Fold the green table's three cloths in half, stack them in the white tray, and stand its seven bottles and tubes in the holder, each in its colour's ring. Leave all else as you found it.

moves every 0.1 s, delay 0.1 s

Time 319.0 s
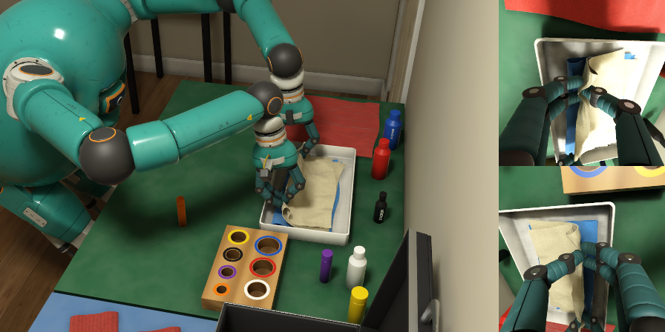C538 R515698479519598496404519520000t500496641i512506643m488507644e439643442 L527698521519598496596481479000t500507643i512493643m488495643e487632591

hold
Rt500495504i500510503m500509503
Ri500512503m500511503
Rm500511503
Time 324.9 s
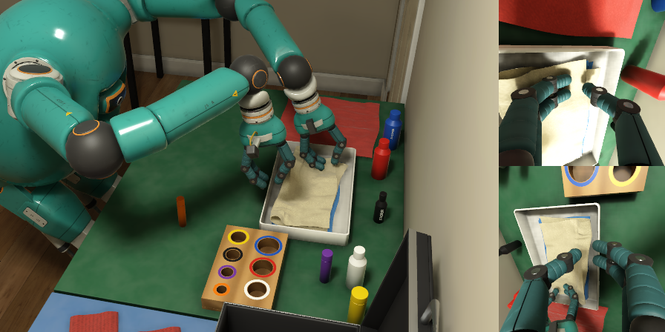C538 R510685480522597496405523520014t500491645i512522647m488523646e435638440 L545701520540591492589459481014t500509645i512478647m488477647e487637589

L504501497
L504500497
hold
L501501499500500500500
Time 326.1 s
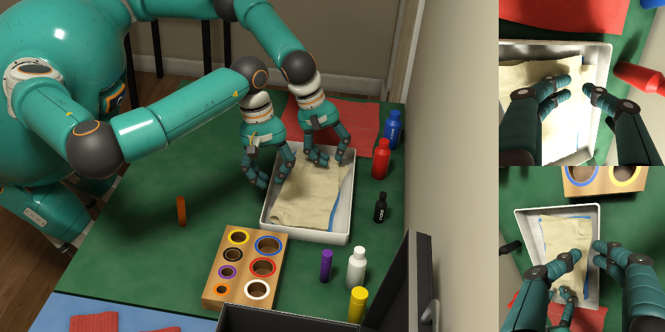C538 R510685480522597496405523520014t500491645i512522647m488523646e435638440 L546696518540591492589459481014t500509645i512478647m488477647e486636587

hold
hold
hold
R502498509 L498493507501500502500
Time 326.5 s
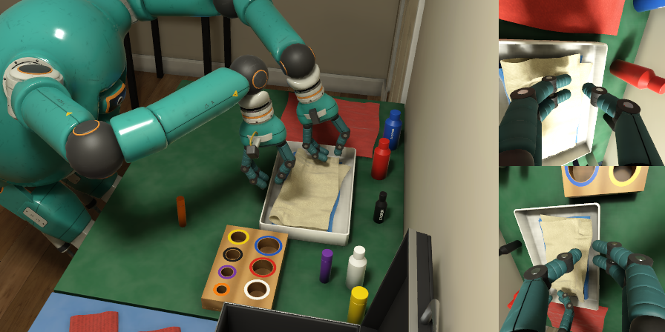C538 R510685480522597496405523520014t500491645i512522647m488523646e435638440 L546694519540591492589459481014t500509645i512478647m488477647e486634588

R504497518500500501500 L495485515501500503500
R506496524500500502500 L494480521501500504500
R506497527500500502500 L493482524501501505500
R506498529500500502500 L493487526501501505500
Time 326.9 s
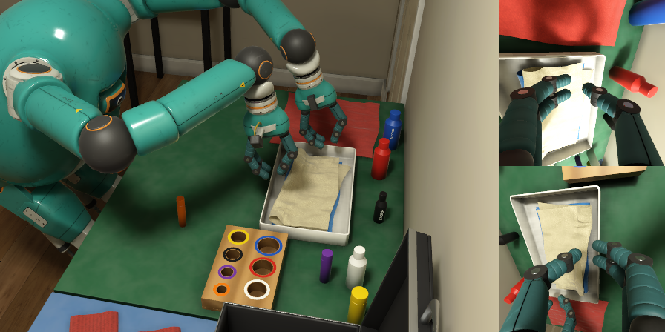C538 R511684487520598496404521520014t500491645i512522647m488523646e440637443 L543688525536593493591463481014t500509645i512478647m488477647e487630593

R507499531500500502500e520496520 L493492529501500505500
R508500532500500503500 L493495532502500506500
R508501534501501503500 L494498534502501507500
R508502535501501504500 L494500535502501507500
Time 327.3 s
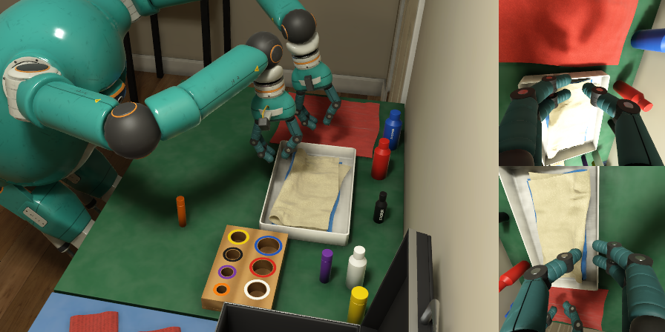C538 R514684501516599496404517520014t500491645i512522647m488523646e448637452 L540685538528596494594471480014t500509645i512478647m488477647e489626605

R508502536501501504500 L494500536501501507500
R508503537501501504500 L494501537501500507500e500495530
R508503537501500503500 L495503538502500507500
R507504536501500503500e517498531 L496503538502501507500
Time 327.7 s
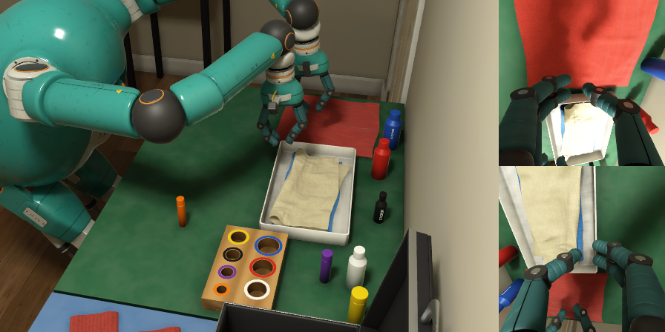C538 R517685517510599497403511522014t500491645i512522647m488523646e458638464 L537685554518598496596481479014t500509645i512478647m488477647e490624619

R507505535501501503500 L497503538502501506500
R508506534501501503500 L497505538502501506500
R507508533501501503500 L498506537502501506500
R507508531501500503500 L499506535502500506500
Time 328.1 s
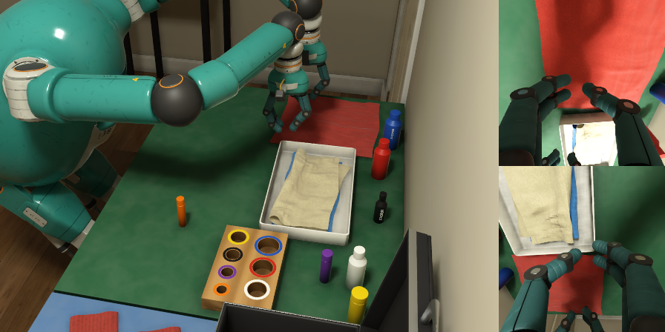C538 R520687532505600499403505523014t500491645i512522647m488523646e464638477 L534687570509600498597491477014t500509645i512478647m488477647e489624631

R506507529501500503500 L499506533501500506500
R505506526 L499508530501501505500
R504506523500501502500 L500507526501501504500
R503504514 L500504515
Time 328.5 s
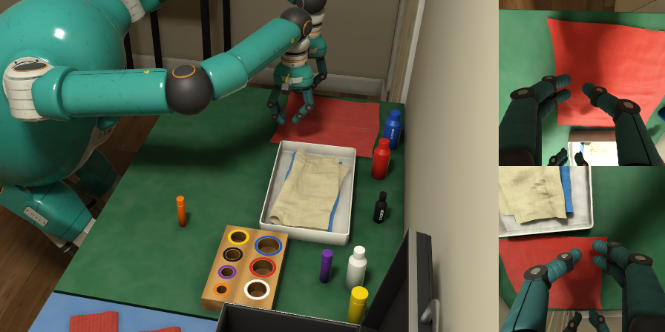C538 R522691544501600500403501524014t500491645i512522647m488523646e468640490 L534690584501600500597499476014t500509645i512478647m488477647e488627641

hold
hold
hold
B501500500
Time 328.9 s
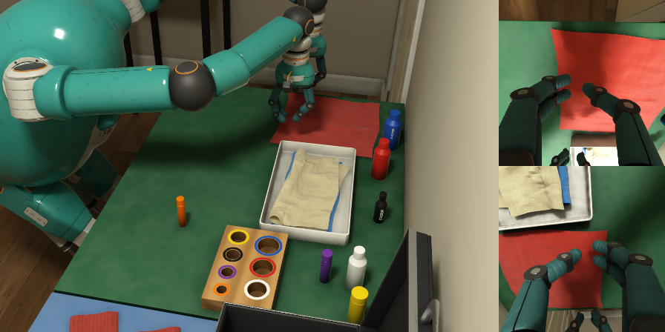C538 R522691546500600499403500524014t500491645i512522647m488523646e469640495 L534691586500600500597500476014t500509645i512478647m488477647e487627643

B509504500
B522510501
B533515501
B535516501
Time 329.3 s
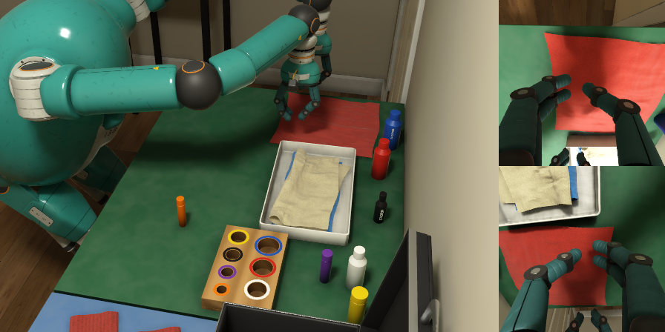C538 R528691547501600499403501524014t500491645i512522647m488523646e473640495 L539690588501600500597500476014t500509645i512478647m488477647e491627644

B525512501
hold
hold
hold
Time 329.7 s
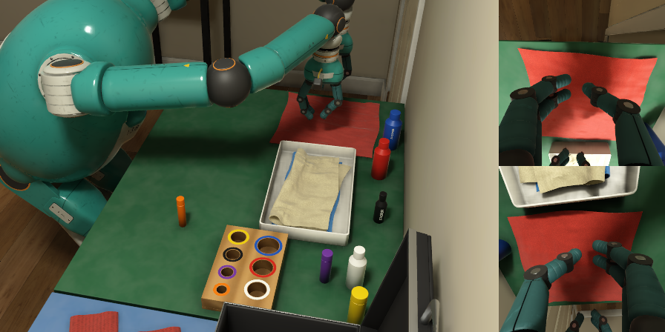C538 R539692550500600499403500524014t500491645i512522647m488523646e485641499 L550691591500600500597500476014t500509645i512478647m488477647e503627647

hold
hold
hold
hold
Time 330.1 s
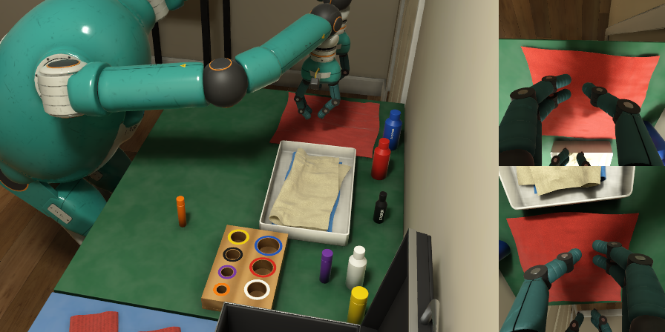C538 R538691550500600499403500524014t500491645i512522647m488523646e484641498 L549691590500600500597500476014t500509645i512478647m488477647e502627647

Rt500490500i500491501m500492501
Rt500488501
Rt500485502i500491500m500492500
Rt500483502i500494499m500493499
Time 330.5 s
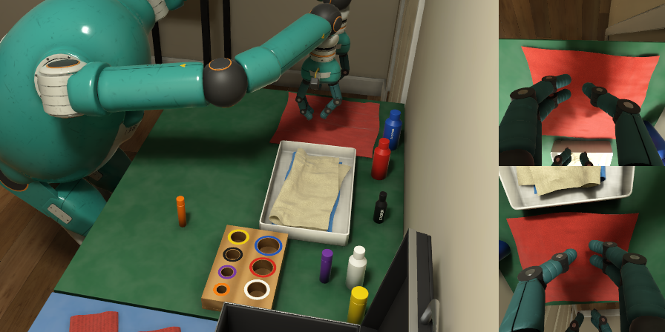C538 R538691550500600499403500524017t500482646i512516648m488517647e484641498 L549691590500600500597500476014t500509645i512478647m488477647e502627647

Rt500483501
Rt500484500
Rt500485499
Rt500485498
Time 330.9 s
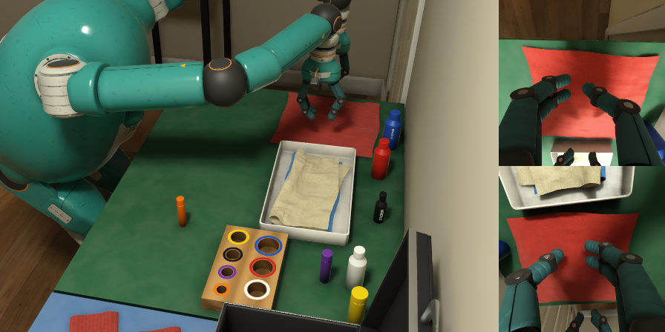C538 R538691550500600499403500524031t500464647i512512647m488512647e484641498 L549691590500600500597500476014t500509645i512478647m488477647e502627647

Rt500488498
hold
hold
Lt500511500i500509500m500509500
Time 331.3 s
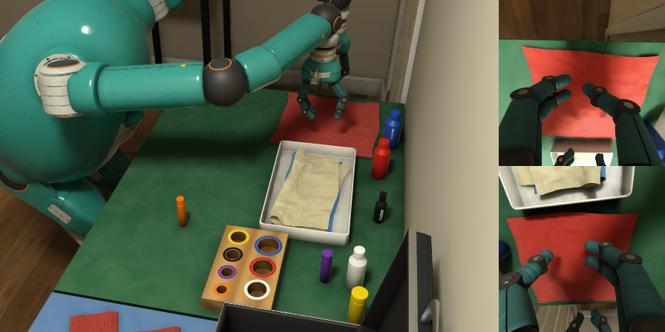C538 R538691550500600499403500524044t500450645i512512647m488512646e484641498 L549691590500600500597500476014t500509645i512478647m488477647e502627647

Lt500512501i500508501m500508501
Lt500516502i500508500m500508500
Lt500517502i500506500m500506500
Lt500517501
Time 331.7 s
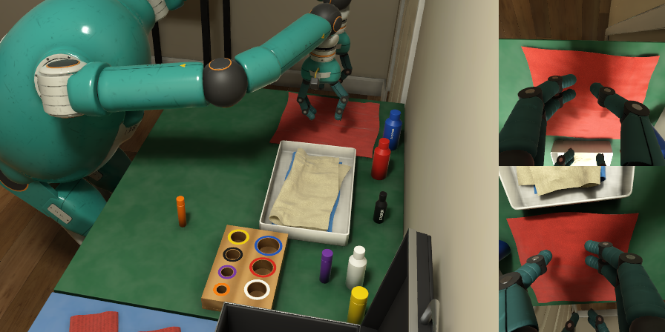C538 R538691550500600499403500524045t500450645i512512647m488512646e484641498 L549691590500600500597500476020t500522647i512485647m488485647e502627647

Lt500516500
Lt500516499
Lt500515499
Lt500511499
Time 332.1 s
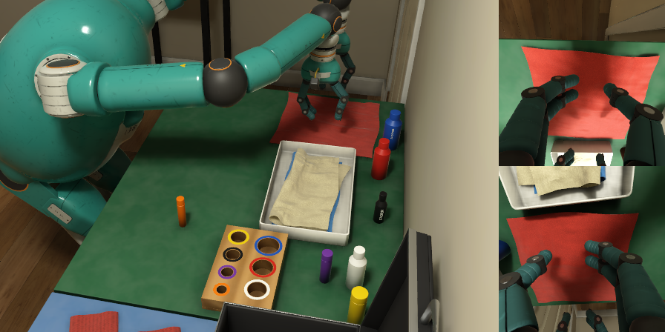C538 R538691550500600499403500524045t500450645i512512647m488512646e484641498 L549691590500600500597500476036t500542647i512488647m488488647e502627647

Lt500506499
hold
hold
R500504500 L500503500
R499507499 L500506500
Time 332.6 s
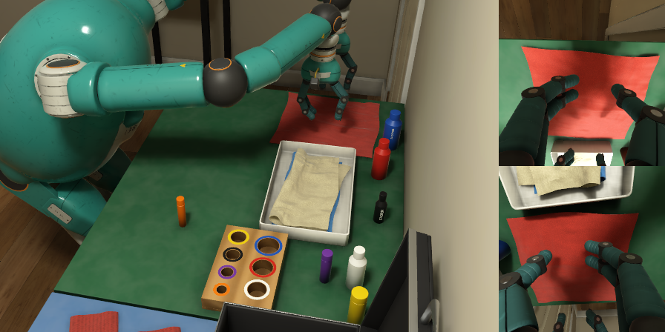C538 R538691550500600499403500524045t500450645i512512647m488512646e484641498 L549691590500600500597500476044t500550646i512488647m488488647e502627647

R499510499 L501508499
R500511498 L501509499
R500513499500500501500 L500510499500500501500
R499513499 L500511500
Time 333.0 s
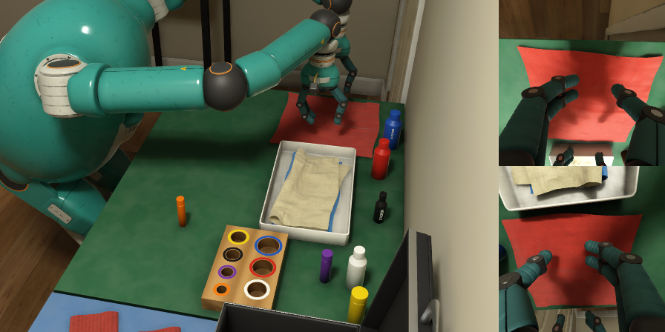C538 R537695550500600499403500524045t500450645i512512647m488512646e484643497 L549694590500600500597500476044t500550646i512488647m488488647e502629647

R499513499501500501500 L501512500
R500514499 L501513499
R500514499 L500512499
R500513500 L500512500
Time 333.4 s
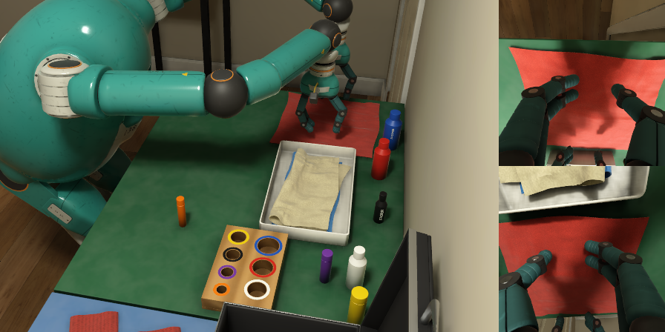C538 R537701549499600500403499524045t500450645i512512647m488512646e484646497 L549699590499600500597501476044t500550646i512488647m488488647e503631646

R500512500 L500512500
R500512500 L500511500500500501500
R500510500 L500510500
R500508500 L500508500
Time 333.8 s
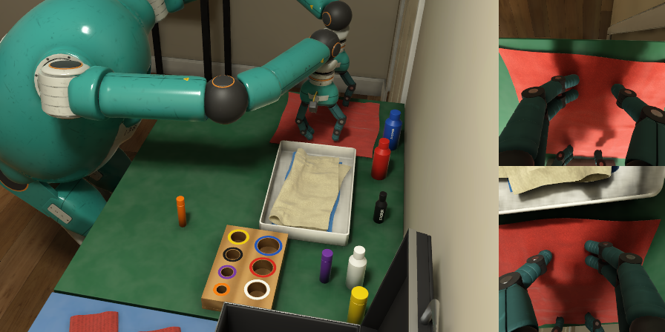C538 R537706549499600500403499524045t500450645i512512647m488512646e484649496 L549704590499600500597501476044t500550646i512488647m488488647e504634646

R500505500 L500505500
hold
hold
Lt500489500
Lt500480500
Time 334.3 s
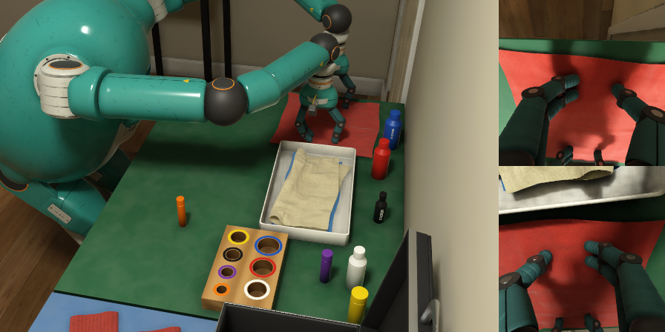C538 R537708549499600500403499524044t500450645i512511646m488511646e484650496 L549705590499600500597501476044t500550646i512489647m488488647e504634646

Lt500481500
hold
hold
hold
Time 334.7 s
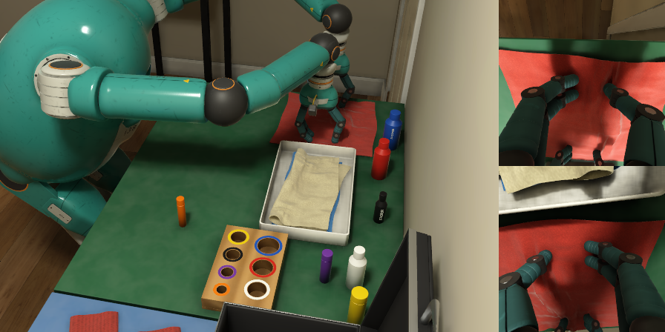C538 R537708549499600500403499524044t500450645i512511646m488511646e484650496 L550705590499600500597501476032t500538646i512488647m488488647e504634646

hold
hold
hold
hold
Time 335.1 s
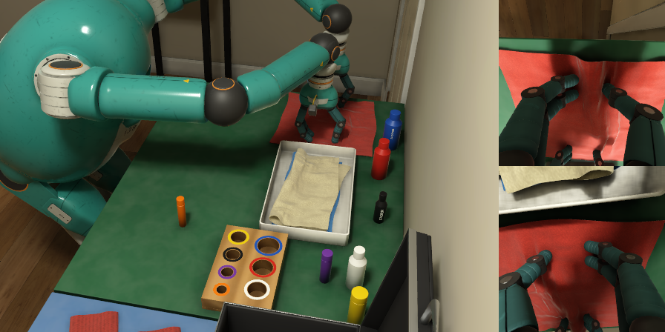C538 R537708549499600500403499524044t500450645i512511646m488511646e484650496 L550705590499600500597500476031t500536646i512488647m488488647e504634646

Rt500519500
hold
Rt500517500
hold
hold
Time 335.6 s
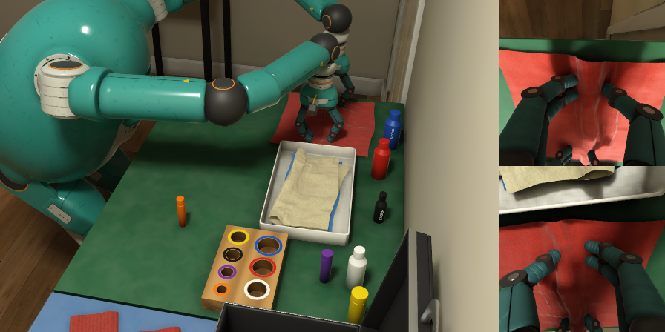C538 R537708549499600500403499524031t500464646i512512647m488511646e484650496 L550705590499600500597501476031t500536646i512488647m488488647e504634646

hold
hold
hold
hold
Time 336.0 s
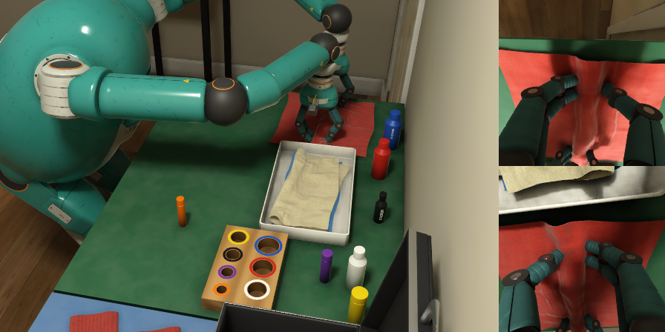C538 R537708549499600500403499524029t500466646i512512647m488511646e484650496 L550705590499600500597501476031t500536646i512488647m488488647e504634646

hold
hold
hold
L498503501
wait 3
Lt500487501
hold
Lt500486501
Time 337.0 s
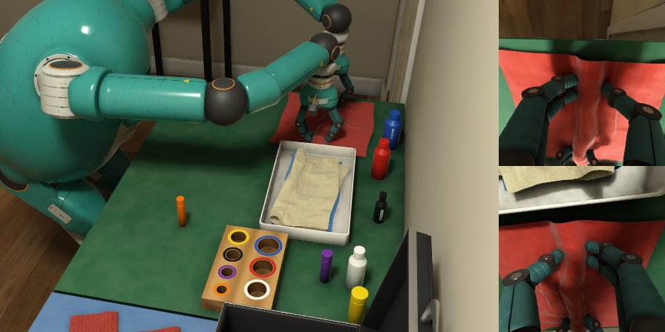C538 R537708549499600500403499524028t500466646i512512647m488512646e484650496 L550705590500600500597500476028t500534647i512488647m488488647e504634646

Lt500484499
Lt500483498
Lt500483497
Lt500483497
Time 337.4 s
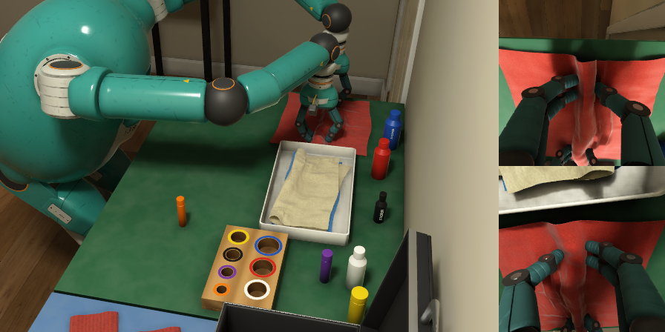C538 R537708549499600500403499524028t500466646i512512647m488512646e484650496 L550705589500600499597500476017t500522648i512488647m488488647e504634646

Lt500485497
hold
Lt500493498
hold
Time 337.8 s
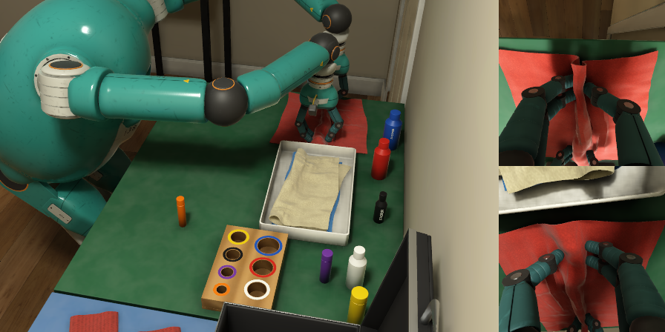C538 R537708549499600500403499524028t500467646i512512647m488512646e484650496 L549705590499600500597501476003t500509645i512489647m488488647e504634646

hold
Rt500512501
hold
Rt500513500
Rt500515499
Rt500517498
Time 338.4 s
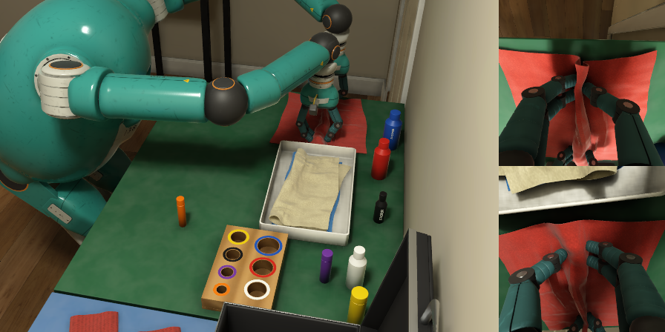C538 R538707549500600500403500524023t500472647i512512647m488511646e484650496 L549705590499600500597501476003t500509645i512489647m488488647e504634646

Rt500517497
Rt500517496
Rt500518495
Rt500513496
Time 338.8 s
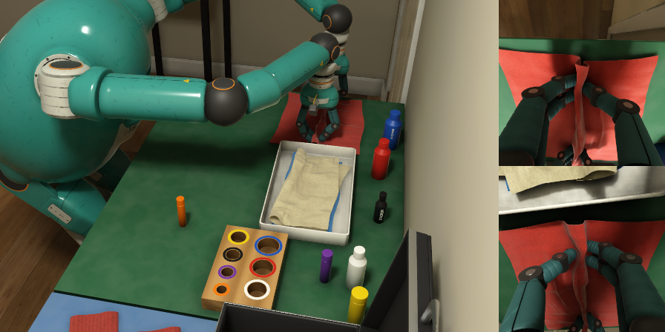C538 R538708549500600500403500524008t500486646i512511647m488511646e484650496 L549705590499600500597501476003t500508645i512489647m488488647e504634646

Rt500504499
Rt500501500
R499503500500500501500
Lt500490495i500509496m500509496
Rt500501499 Li500512494m500512494
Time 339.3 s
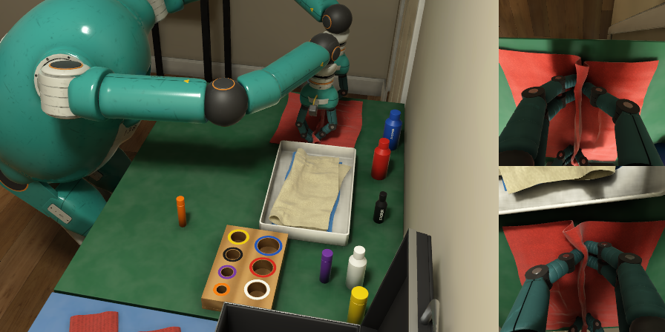C538 R537708549499600500403499524000t500494645i512510646m488511646e484650496 L549705590499600500597501476002t500508645i512489647m488489647e504634646

hold
Li500511495m500510495
Li500510494m500510494
hold
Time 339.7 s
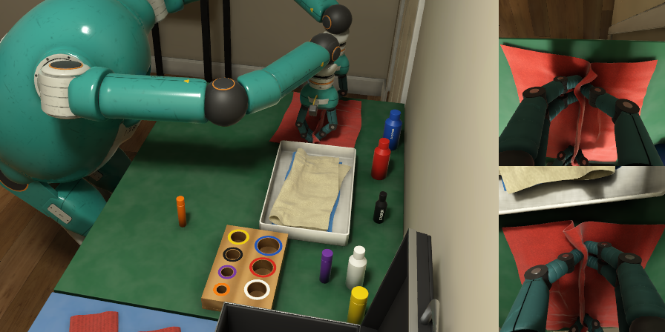C538 R537708549499600500403499524000t500493644i512510646m488510646e484650496 L549706590498600500597502476000t500506644i512493644m488493644e504634646

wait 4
Rt500508495i500489494m500488494
hold
R500502500t500508496
Ri500489494m500488494
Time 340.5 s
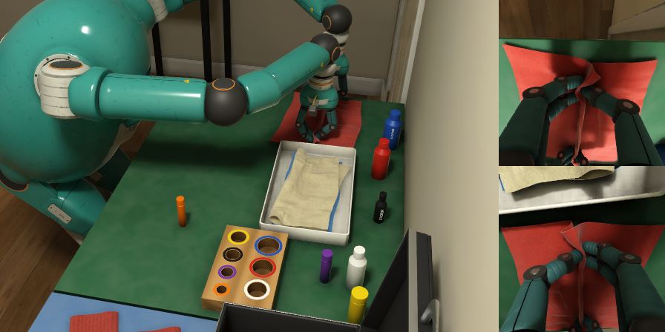C538 R537708549498600500403498524000t500493643i512508645m488509645e484650496 L549706590498600500597502476000t500506644i512494643m488493643e504634646

hold
hold
Rt500515493
Rt500517492
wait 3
R500494500 L500494500
R500487500500500500500 L500487501
